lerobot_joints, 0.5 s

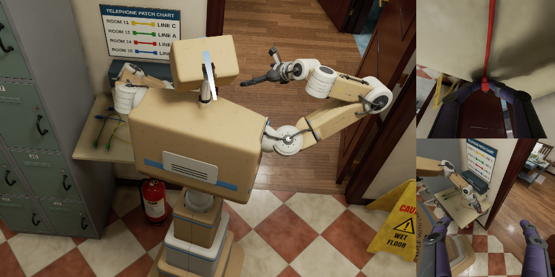R joints 127 49 -38 144 -78 33 -116, 248 -126 587, 48 64 -60, 84 -53 11, 126, tips 0 -74 146, 0 74 147. L joints 67 31 -114 78 -23 -14 1, 465 194 15, 35 -29 -89, 64 77 0, 8, tips 0 12 145, 0 -13 146. Torso joints 711. Base. Camera -798 -248 1383, 64 18 -74, 32 -95 4
{"right_j1.pos": 127.2, "right_j2.pos": 49.1, "right_j3.pos": -38.3, "right_j4.pos": 143.9, "right_j5.pos": -77.7, "right_j6.pos": 33.3, "right_j7.pos": -115.9, "right_grip.pos": 100, "right_thumb_x.pos": 0.0, "right_thumb_y.pos": -74.4, "right_thumb_z.pos": 146.1, "right_index_x.pos": 0.0, "right_index_y.pos": 73.6, "right_index_z.pos": 146.7, "left_j1.pos": 67.5, "left_j2.pos": 30.9, "left_j3.pos": -113.7, "left_j4.pos": 77.9, "left_j5.pos": -23.4, "left_j6.pos": -14.1, "left_j7.pos": 0.7, "left_grip.pos": 7, "left_thumb_x.pos": 0.0, "left_thumb_y.pos": 12.1, "left_thumb_z.pos": 145.1, "left_index_x.pos": 0.0, "left_index_y.pos": -13.0, "left_index_z.pos": 145.8, "t1.pos": 710.8, "forward.pos": 0.0, "left.pos": 0.0, "turn_left.pos": 0.0}

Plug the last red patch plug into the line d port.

{"right_j1.pos": 127.4, "right_j2.pos": 49.1, "right_j3.pos": -38.2, "right_j4.pos": 144.0, "right_j5.pos": -77.6, "right_j6.pos": 33.4, "right_j7.pos": -115.7, "right_grip.pos": 100, "right_thumb_x.pos": 0.0, "right_thumb_y.pos": -74.4, "right_thumb_z.pos": 146.1, "right_index_x.pos": 0.0, "right_index_y.pos": 73.6, "right_index_z.pos": 146.8, "left_j1.pos": 72.4, "left_j2.pos": 15.6, "left_j3.pos": -115.1, "left_j4.pos": 62.8, "left_j5.pos": -39.8, "left_j6.pos": -2.8, "left_j7.pos": -0.3, "left_grip.pos": 0, "left_thumb_x.pos": 0.0, "left_thumb_y.pos": -3.8, "left_thumb_z.pos": 137.5, "left_index_x.pos": 0.0, "left_index_y.pos": 11.3, "left_index_z.pos": 133.5, "t1.pos": 710.8, "forward.pos": 0.0, "left.pos": 0.0, "turn_left.pos": 0.0}
